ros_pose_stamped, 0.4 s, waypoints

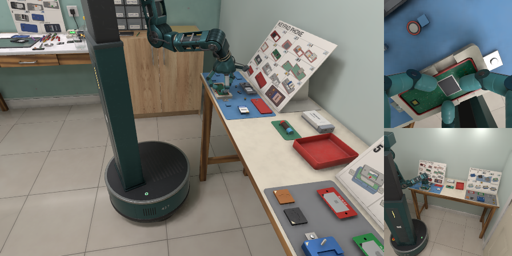R 309 -263 14, -1 1 -100, -98 -19 1, 34, tips 0 -25 136, 22 13 137, -23 13 137. Base. Camera -272 -1011 482, 40 70 -59, 87 -49 2
pose: {position: {x: 0.3091, y: -0.2632, z: 0.0139}, orientation: {x: -0.772, y: 0.636, z: 0.008, w: 0.001}}
gripper: {position: 0.0343}
thumb: {thumb_x: 0.0000, thumb_y: -0.0251, thumb_z: 0.1363}
index: {index_x: 0.0218, index_y: 0.0126, index_z: 0.1366}
middle: {middle_x: -0.0225, middle_y: 0.0130, middle_z: 0.1367}
base: {forward: 0.0000, left: 0.0000, turn_left: 0.000}

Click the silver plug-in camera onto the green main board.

pose: {position: {x: 0.3091, y: -0.2632, z: 0.0158}, orientation: {x: -0.772, y: 0.636, z: 0.008, w: 0.001}}
gripper: {position: 0.0339}
thumb: {thumb_x: 0.0000, thumb_y: -0.0250, thumb_z: 0.1363}
index: {index_x: 0.0221, index_y: 0.0124, index_z: 0.1365}
middle: {middle_x: -0.0229, middle_y: 0.0131, middle_z: 0.1366}
